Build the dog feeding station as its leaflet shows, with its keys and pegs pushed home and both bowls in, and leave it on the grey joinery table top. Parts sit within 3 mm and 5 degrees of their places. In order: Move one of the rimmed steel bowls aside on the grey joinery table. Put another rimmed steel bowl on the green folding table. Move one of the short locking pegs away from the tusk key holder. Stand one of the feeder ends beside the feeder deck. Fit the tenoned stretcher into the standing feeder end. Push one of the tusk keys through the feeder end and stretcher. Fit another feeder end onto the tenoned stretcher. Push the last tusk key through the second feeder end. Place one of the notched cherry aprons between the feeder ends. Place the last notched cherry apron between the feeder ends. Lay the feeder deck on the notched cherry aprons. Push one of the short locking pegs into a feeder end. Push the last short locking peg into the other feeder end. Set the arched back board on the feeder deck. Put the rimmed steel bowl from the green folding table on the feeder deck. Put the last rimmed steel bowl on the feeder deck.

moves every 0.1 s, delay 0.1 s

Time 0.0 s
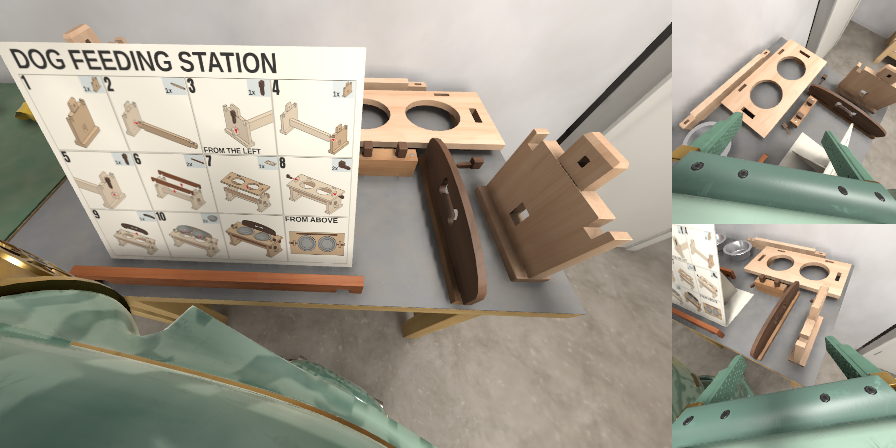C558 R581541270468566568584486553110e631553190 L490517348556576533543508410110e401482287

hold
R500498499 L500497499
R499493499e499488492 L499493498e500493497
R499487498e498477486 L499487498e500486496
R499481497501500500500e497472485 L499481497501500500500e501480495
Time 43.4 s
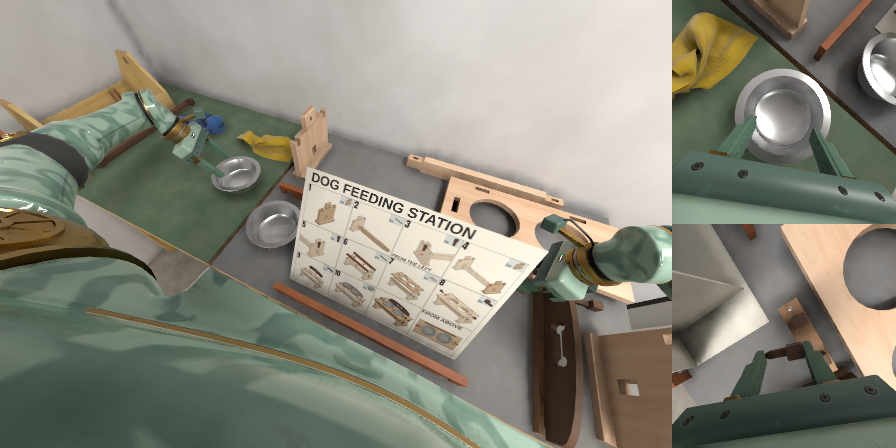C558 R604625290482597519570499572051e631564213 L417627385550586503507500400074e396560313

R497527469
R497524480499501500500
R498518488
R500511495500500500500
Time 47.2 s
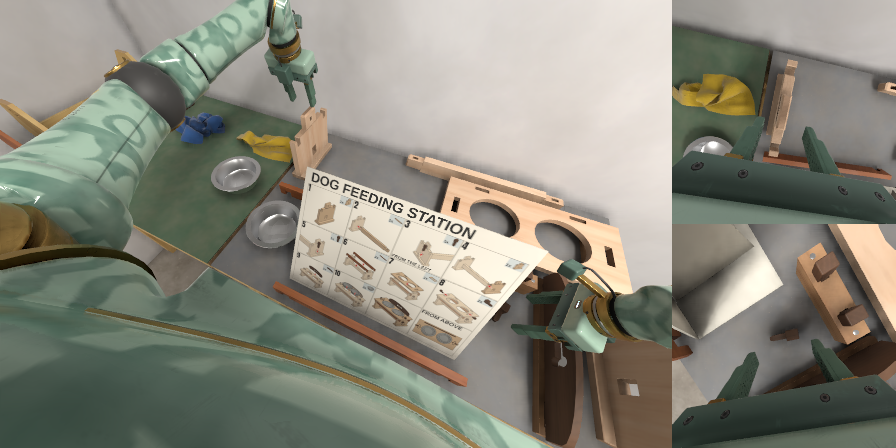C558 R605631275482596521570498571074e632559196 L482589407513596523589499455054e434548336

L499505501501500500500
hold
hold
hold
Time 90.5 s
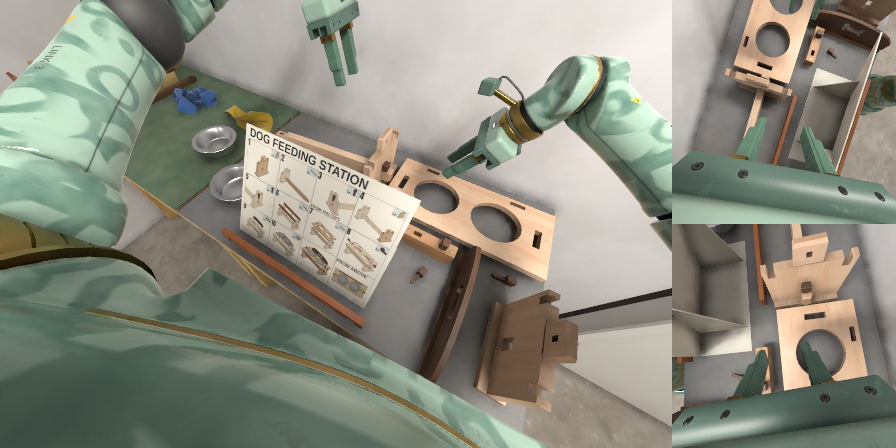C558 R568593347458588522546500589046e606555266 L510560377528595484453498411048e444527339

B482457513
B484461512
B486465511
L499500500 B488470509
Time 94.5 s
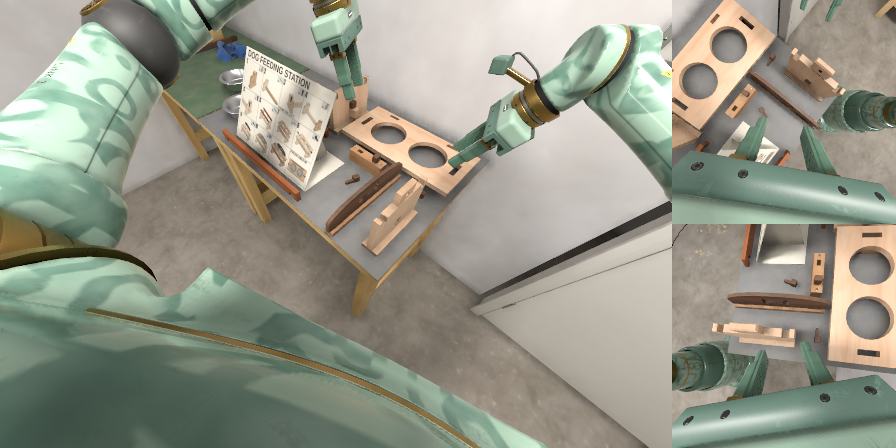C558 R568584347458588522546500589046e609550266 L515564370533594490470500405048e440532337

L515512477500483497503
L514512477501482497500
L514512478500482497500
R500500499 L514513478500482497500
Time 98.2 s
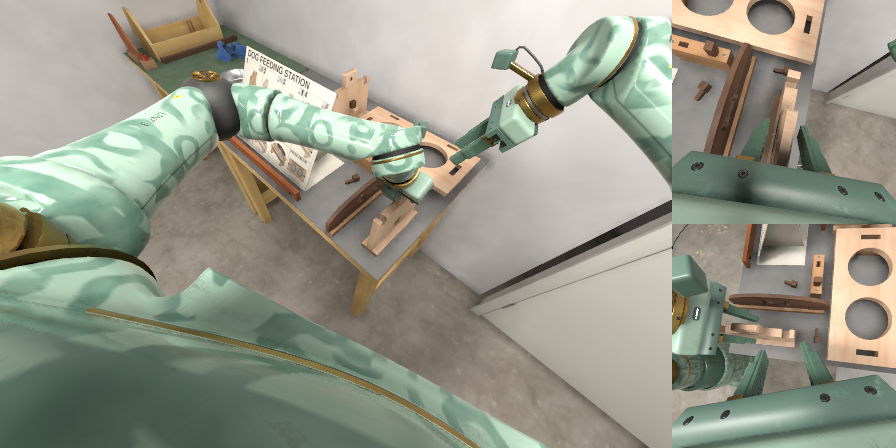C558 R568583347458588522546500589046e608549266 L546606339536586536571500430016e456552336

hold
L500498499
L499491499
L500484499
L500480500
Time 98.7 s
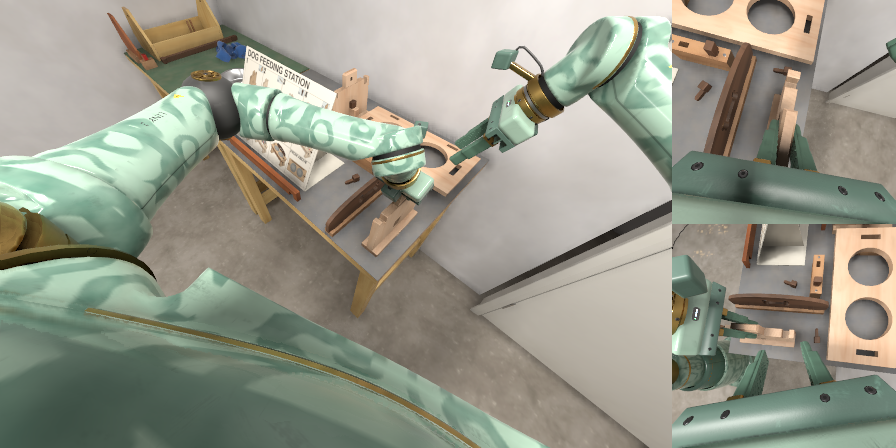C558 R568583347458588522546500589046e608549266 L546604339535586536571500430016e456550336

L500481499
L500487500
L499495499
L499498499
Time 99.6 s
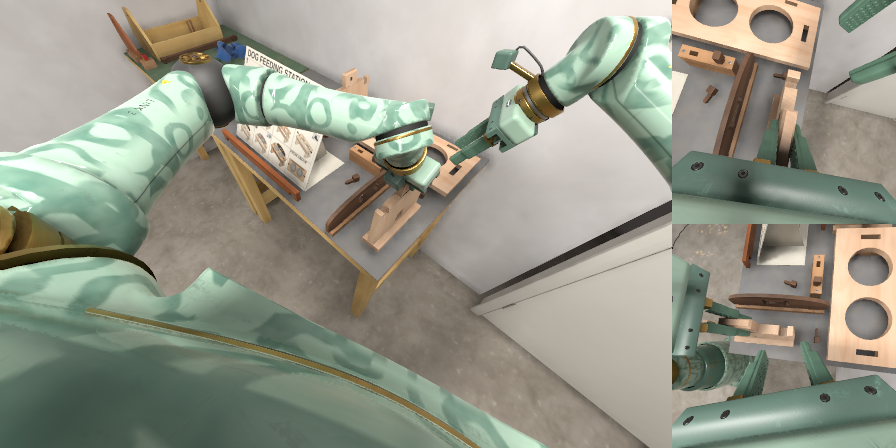C558 R568583347458588522546500589046e608549266 L546596339535586536571500430016e456546337

L490452504
L489450504
L489449504
L489449504
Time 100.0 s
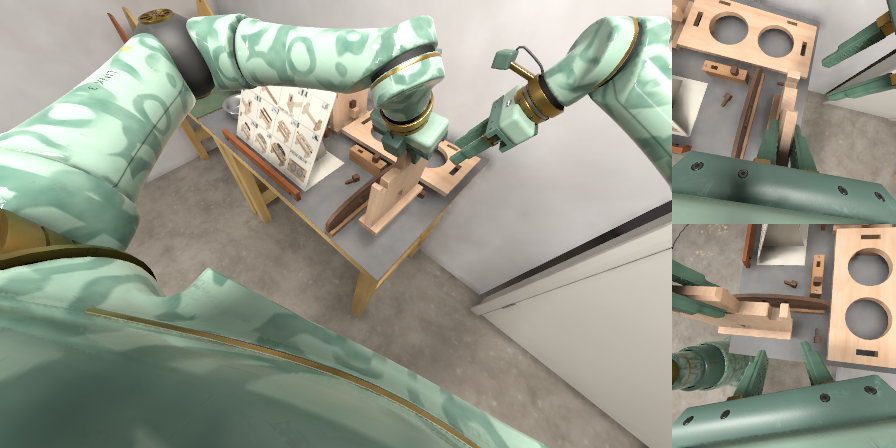C558 R568583347458588522546500589046e608549266 L541577341535587535571500430016e451534337

L489449504
L489448504
L489449504
L489449504
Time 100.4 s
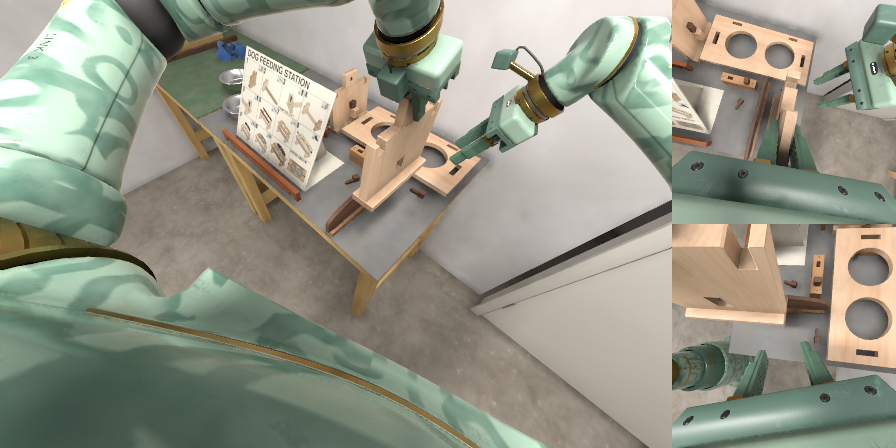C558 R568583347458588522546500589046e608549266 L536555343535587535571500430016e447522336

L490449504
L490451503
L491458503
L493466502
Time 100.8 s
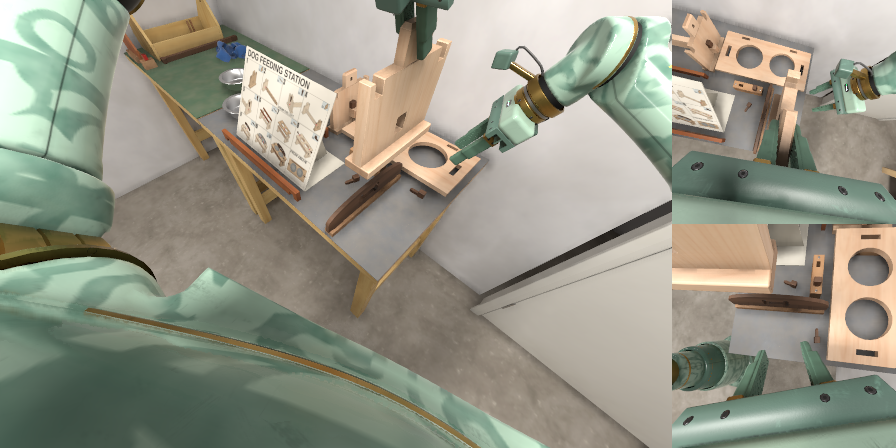C558 R568583347458588522546500589046e608549266 L532534344535587535571500430016e444510332

L495476501
L497485501
L499491500
L499495499
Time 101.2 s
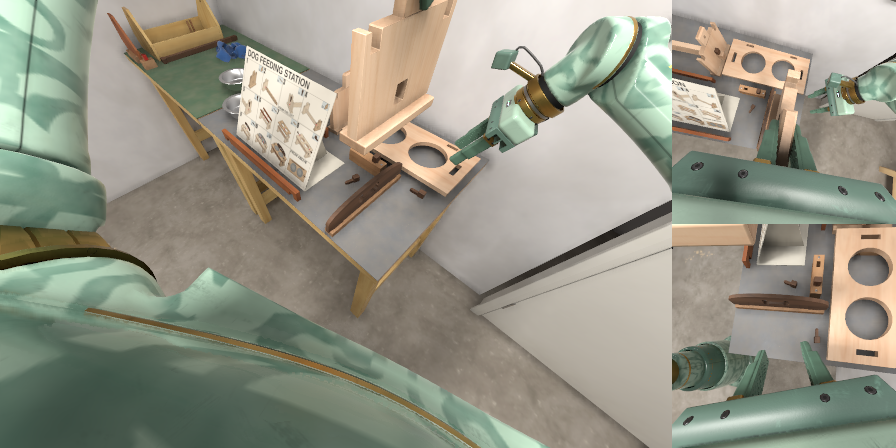C558 R568583347458588522546500589046e608549266 L529523345536586536571500430016e444505330

hold
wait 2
L500498499
B501502500
B503504500
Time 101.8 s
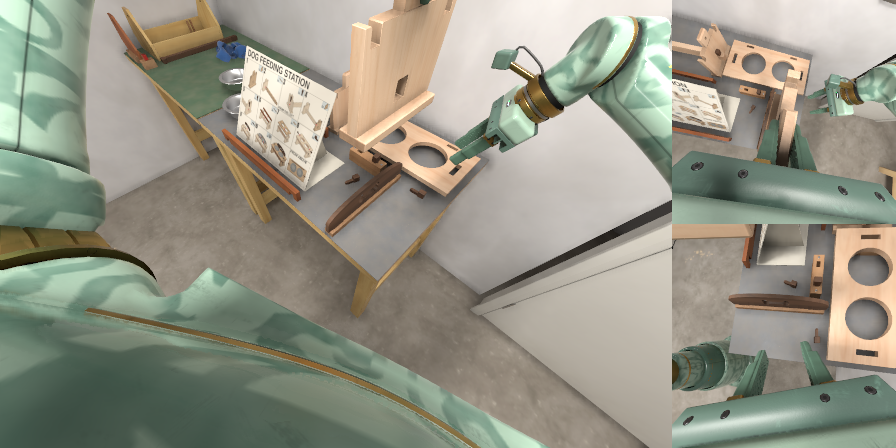C558 R568583347458588522546500589046e608549266 L529522346536586536571500430016e444504330

B504506500
B506508500
B507510500
B508512500
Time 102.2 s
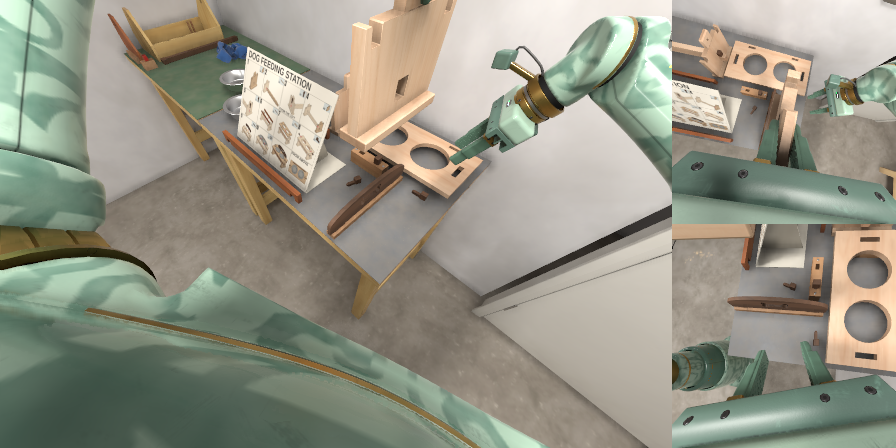C558 R568583347458588522546500589046e608549266 L529522346536586536571500430016e444504330

B509514501
B511516501
B513517500
B514519500
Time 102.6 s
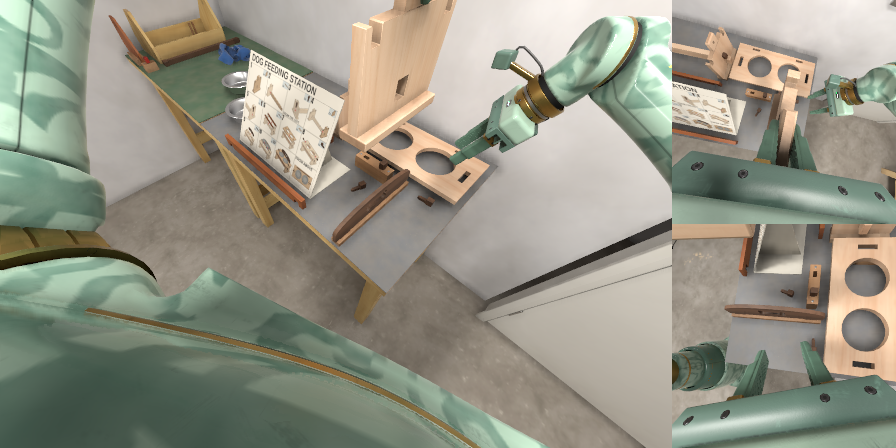C558 R568583347458588522546500589046e608549266 L529522346536586536571500430016e444504330

B514521501
B515523501
B517524500
B518526500
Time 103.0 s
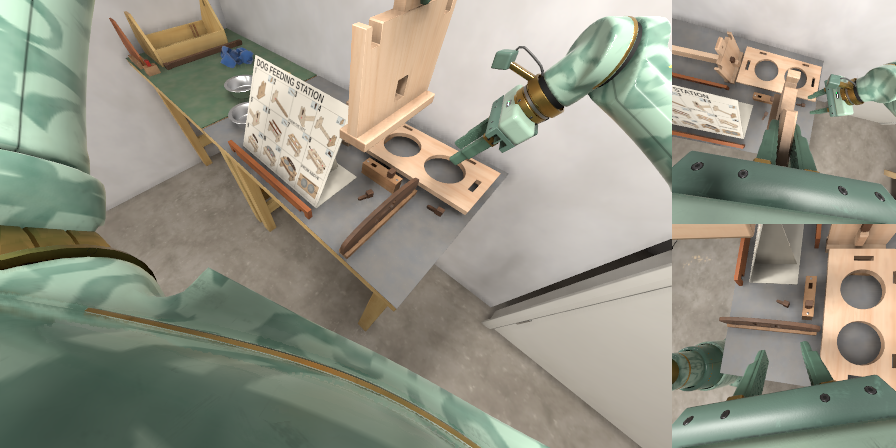C558 R568583347458588522546500589046e608549266 L529522346536586536571500430016e444504330

B519527501
B520528501
B521530501
B521532501
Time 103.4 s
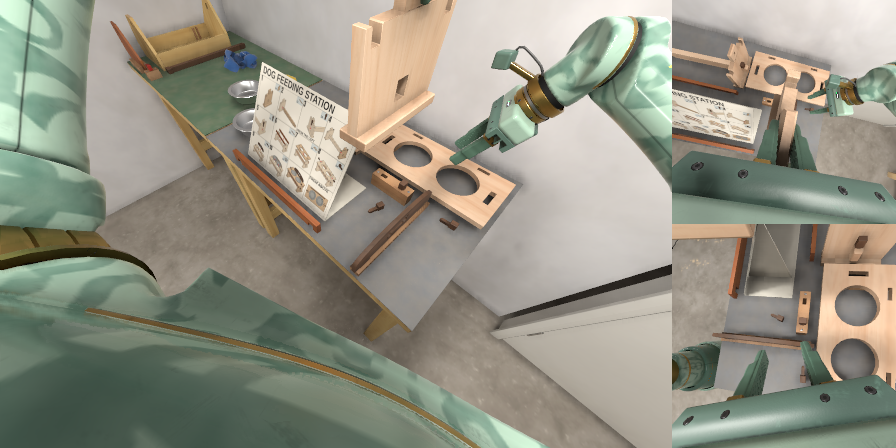C558 R568583347458588522546500589046e608549266 L529522346536586536571500430016e444504330

B522532500
B523532500
B523534501
B524535501
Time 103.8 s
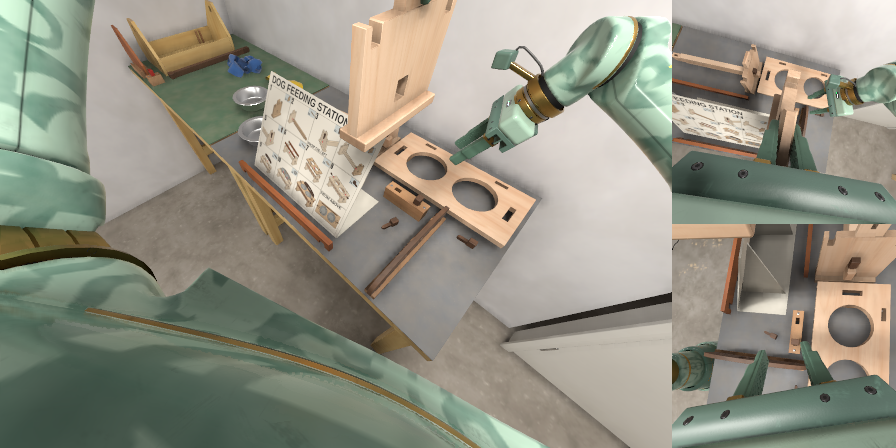C558 R568583347458588522546500589046e609549266 L529522346536586536571500430016e444504330

B525535501
B525535501
B524536501
B524536501
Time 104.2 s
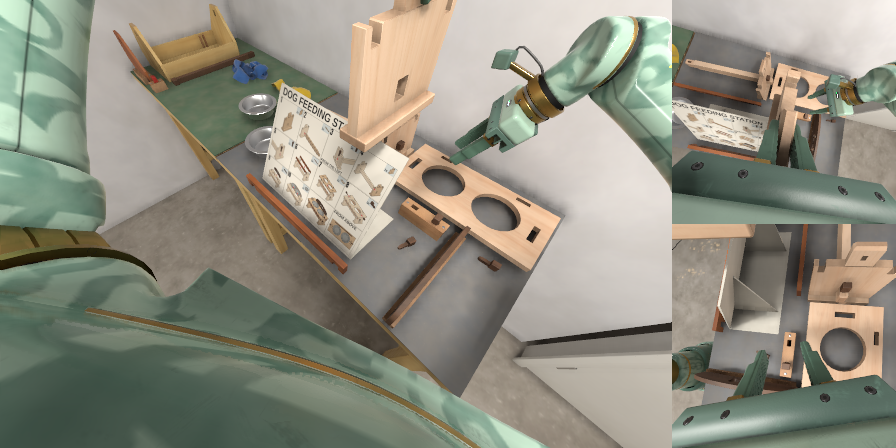C558 R568583347458588522546500589046e609549265 L529522346536586536571500430016e444504330

B525536501
B526537501
B526537501
B526537501
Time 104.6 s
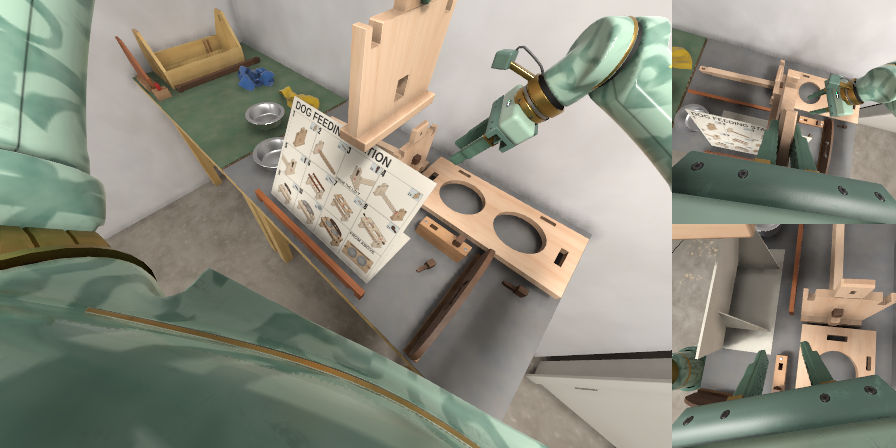C558 R568583347458588522546500589046e609549266 L529522346536586536571500430016e444504330

B525537500
B525536500
B524535501
B524535501
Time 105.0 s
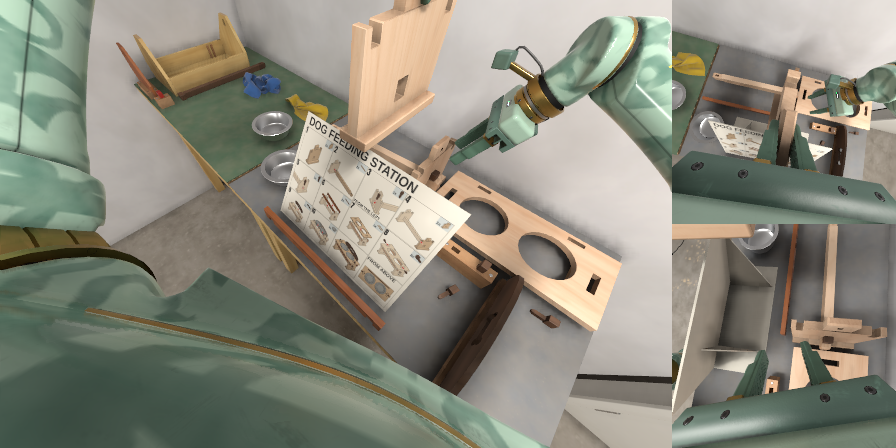C558 R568583347458588522546500589046e609549266 L529522346536586536571500430016e444504330

B524535501
B523534501
B523532501
B522531501
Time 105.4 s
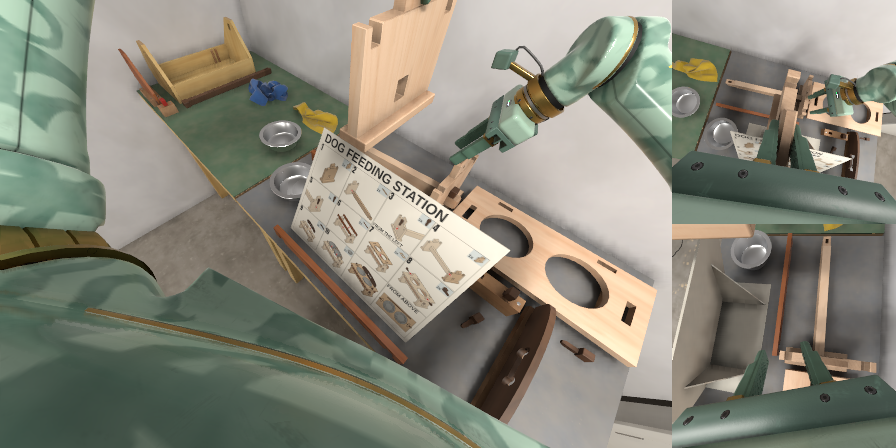C558 R568583347458588522546500589046e608549267 L529522346536586536571500430016e443504331

B521531501
B520529500
B519527500
B519527501
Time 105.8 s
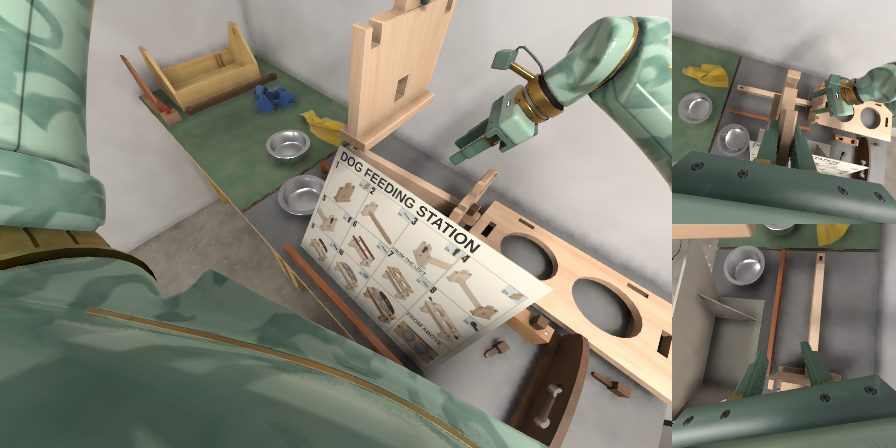C558 R568583347458588522546500589046e609549265 L529522346536586536571500430016e444504329

B517525501
B516523500
B515522500
B514520501
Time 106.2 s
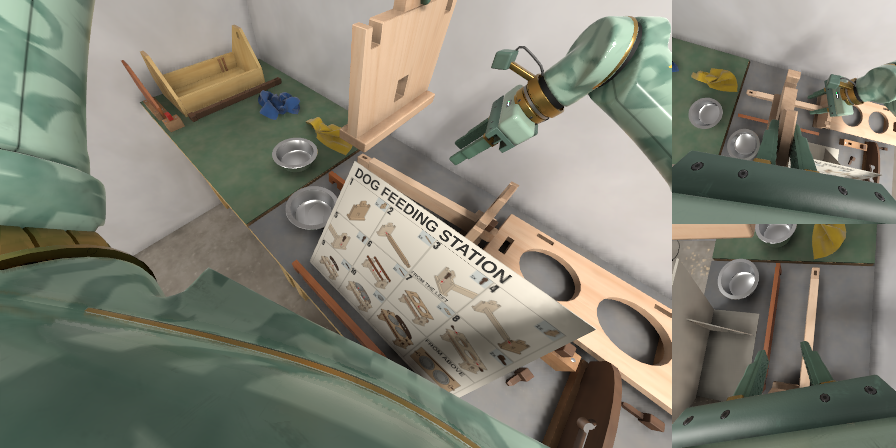C558 R568583347458588522546500589046e608549267 L529522346536586536571500430016e443504331

B513518501
B511517500
B510515500
B509512500
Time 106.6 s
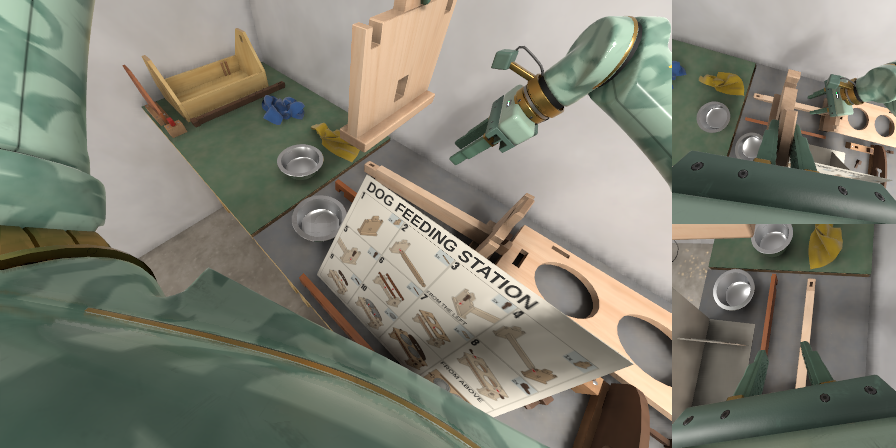C558 R568583347458588522546500589046e608549265 L529522346536586536571500430016e444504329

B508511501
B506509500
B505507500
B503505500
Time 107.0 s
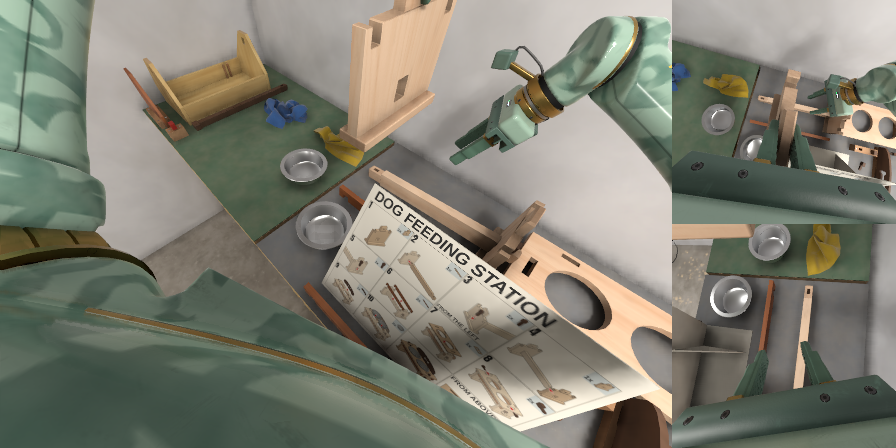C558 R568583347458588522546500589046e608549265 L529522346536586536571500430016e444504329

B502503500
hold
hold
hold
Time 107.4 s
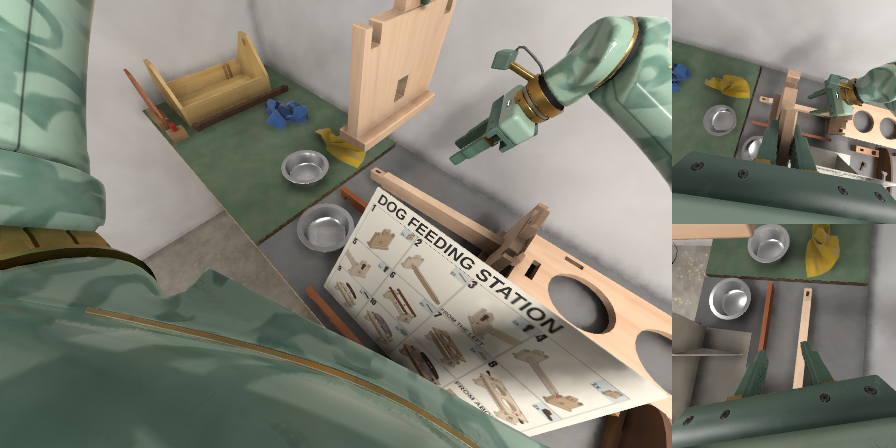C558 R568583347458588522546500589046e608549266 L529522346536586536571500430016e444504330

hold
hold
R506513496498503497503 L503497512
R512528493497507495507 L506498525500501500500
R517537492496509494500 L506510534
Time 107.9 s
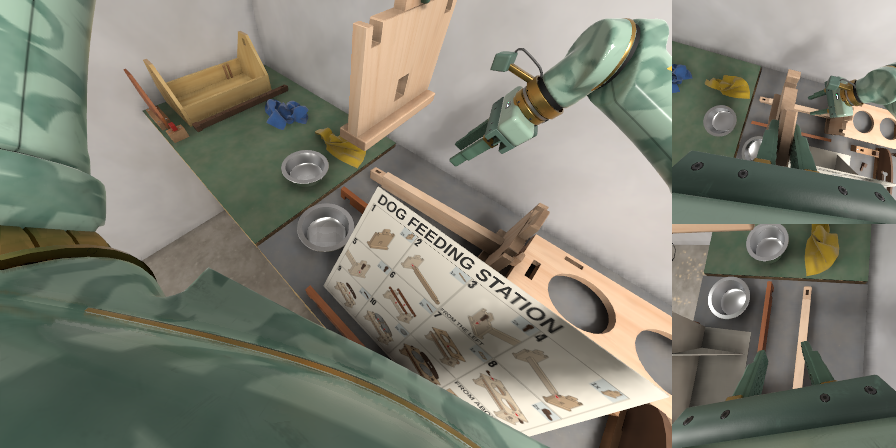C558 R569585346460589522548500588049e609550265 L530522348536586536571500430016e445504330

R520542491494510492504 L503521537
R520544490494510491500 L499527538501501500500
R520544490495511491503 L497530537
R518541490495510492500 L497531535
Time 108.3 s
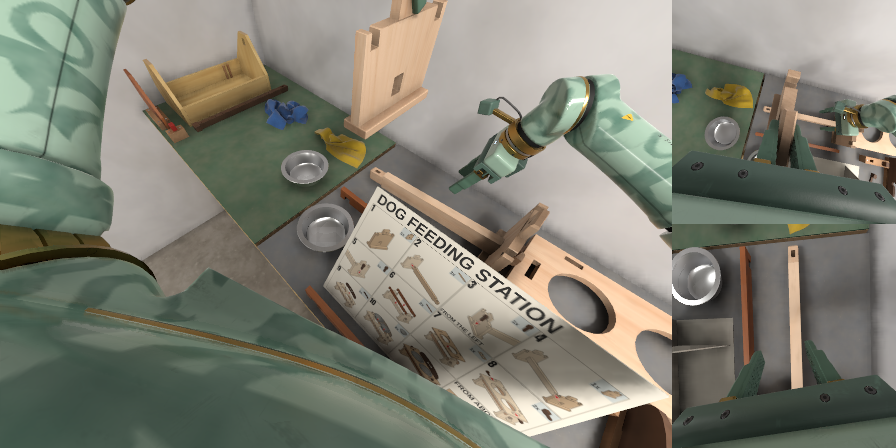C558 R578603342473594520560501580057e611556262 L532530364536586536570500428016e446511333

R517537490495509493500 L498531536
R513528492496507495500 L498531536500500500500
R510520494497505496500 L497532535
R505511497498503497500 L497533532
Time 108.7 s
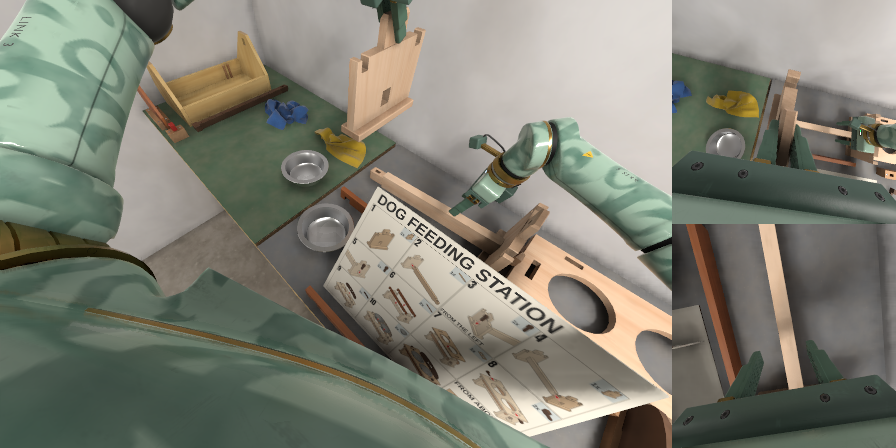C558 R585621338486598515571500570060e610562260 L531546382537586535569500428016e448522336

R502506498 L498536529500501500500
R501502499500501499500 L498539524
L498542520
L499543514
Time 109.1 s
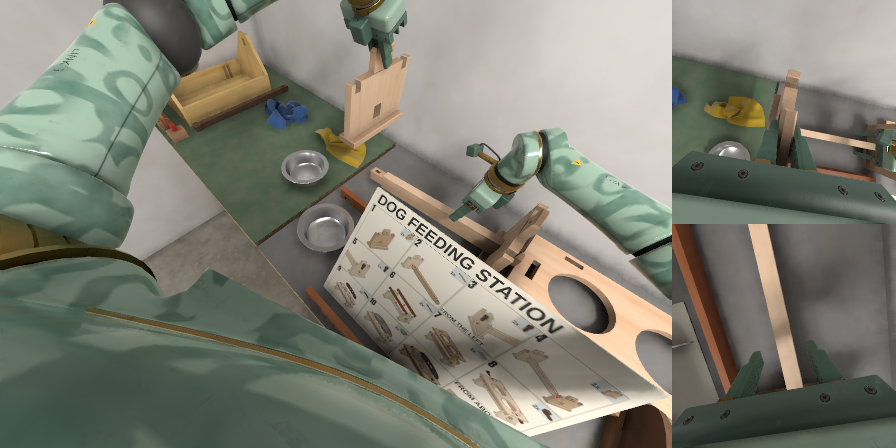C558 R587623338489598514573499568060e610562260 L531561394537586535569500427016e450530337

L499546508
L499546503
L499547499
L499544498
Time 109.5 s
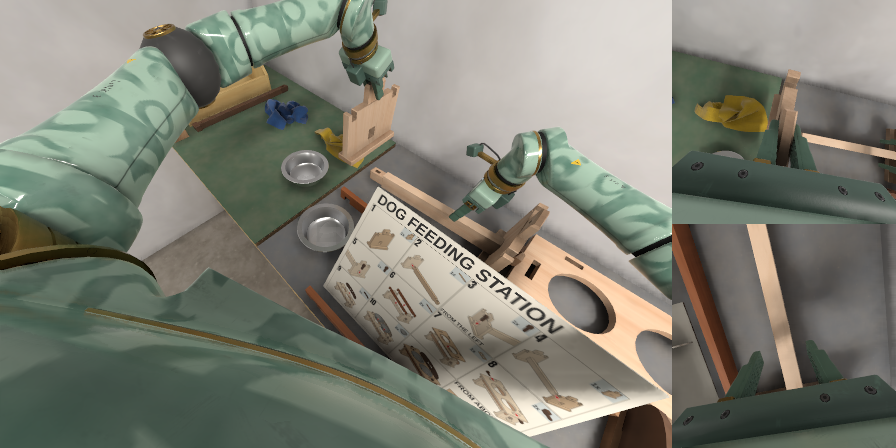C558 R587623338489598514573499568060e610562260 L530582399537586535569500428016e451541337

L500539498
L500530497
L500520497
L499510498
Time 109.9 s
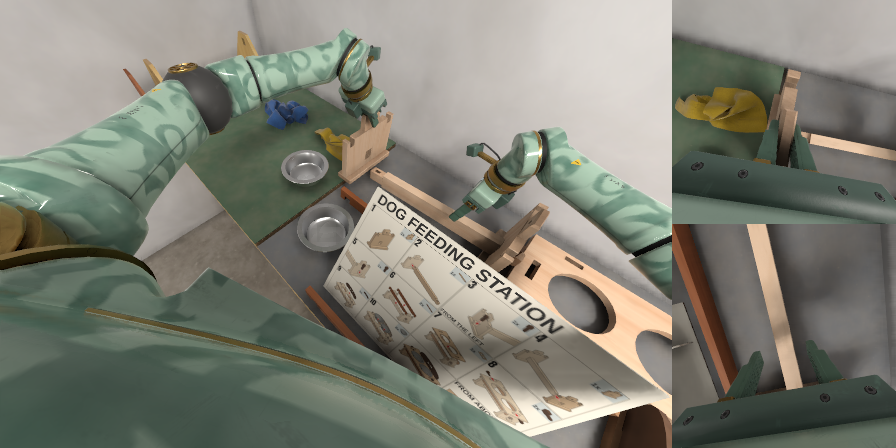C558 R587623338489598514573499568060e610562260 L530600399537586535569500428016e452550336

L499505499
hold
L500498499
hold
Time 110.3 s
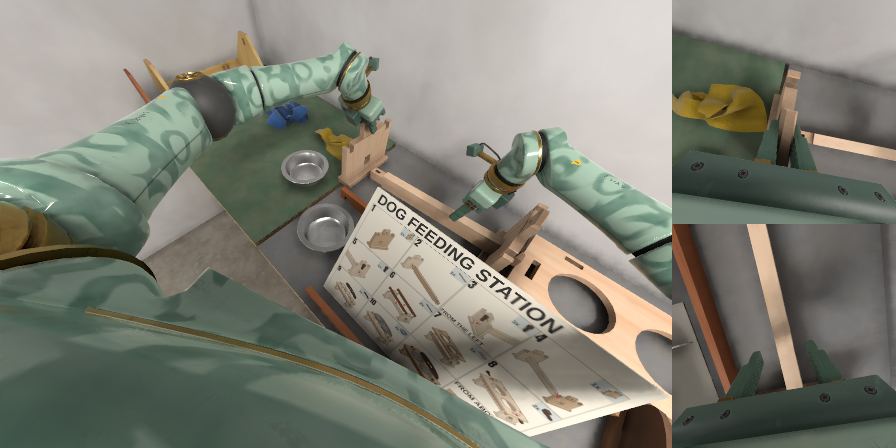C558 R587623338489598514573499568060e610562260 L530604399537586535569500428016e452552336

hold
hold
hold
L500496498
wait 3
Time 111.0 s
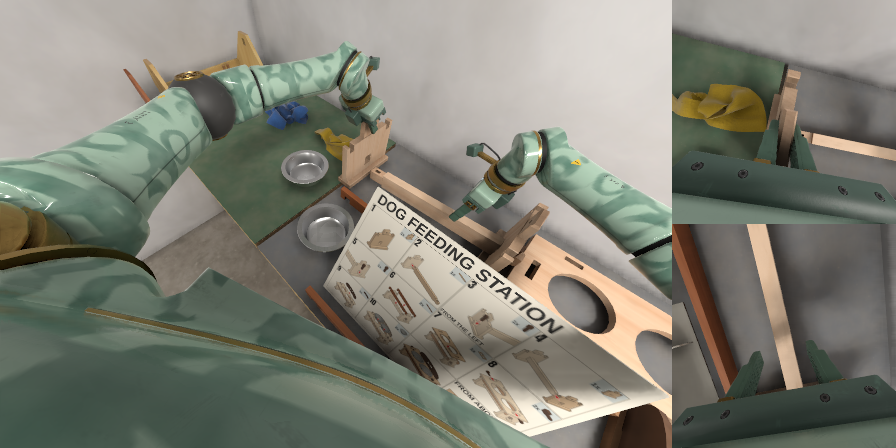C558 R587623338489598514573499568060e610562260 L531604399537586535569500428016e452552336

R499508500
R498518501500499500500
R497523502
R497523502e490515502
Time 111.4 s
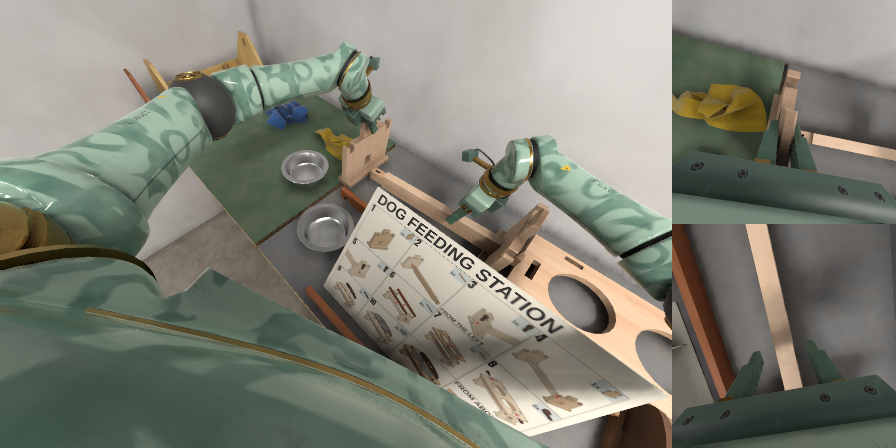C558 R586629338488598514573499569060e608564260 L531604399537586535569500428016e452552336

R497520502e490514501
R498516502
R498511501
R499507500
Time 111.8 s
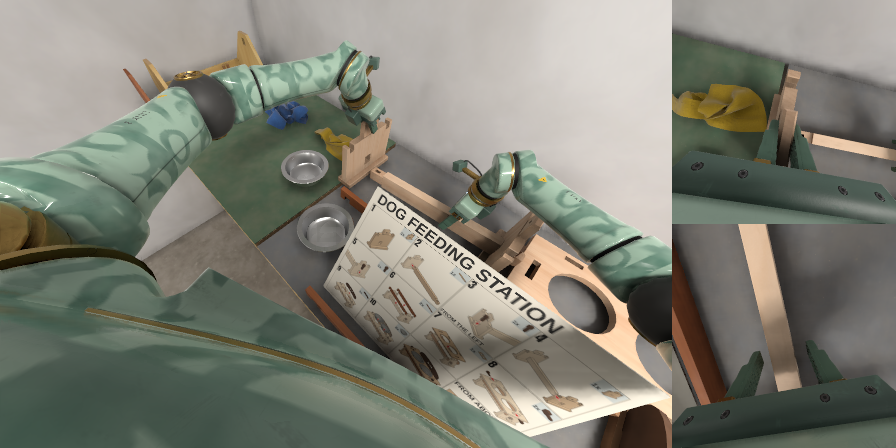C558 R585637340488598514572499569060e604569262 L531604399537586535569500428016e452552336

hold
hold
R499499499501500500460
R499499499501500500460
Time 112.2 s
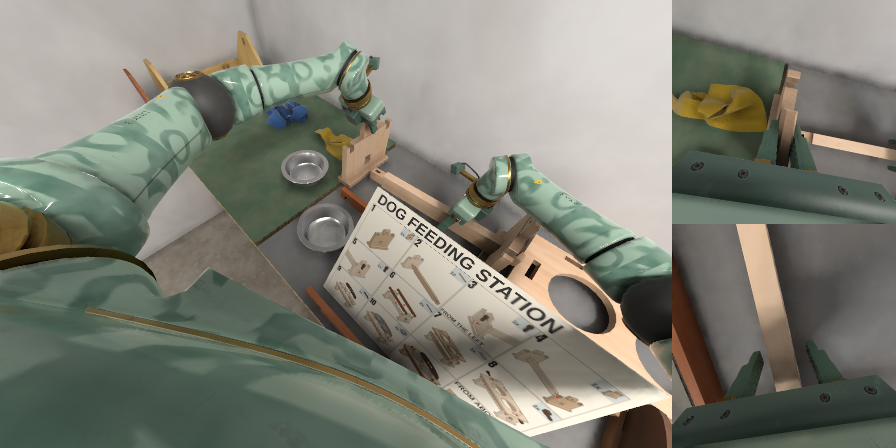C558 R585638340489598514572499569060e603570262 L531604399537586535569500428016e452552336

R500499499500500500460
R500499500500500500475
hold
R500497499501500500500
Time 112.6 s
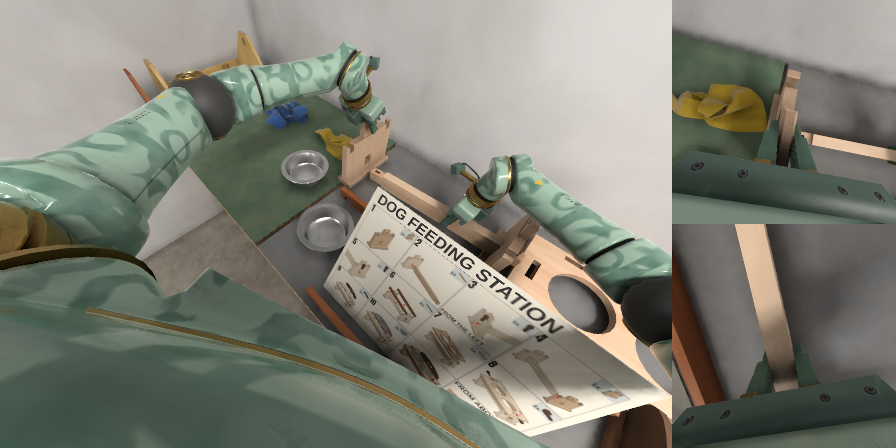C558 R585638340488598514572499569026e603570262 L531604399537586535569500428016e452552336

R500496499502500501500
R501494499502500503500
R501493499503500503500
R500493499503500502500
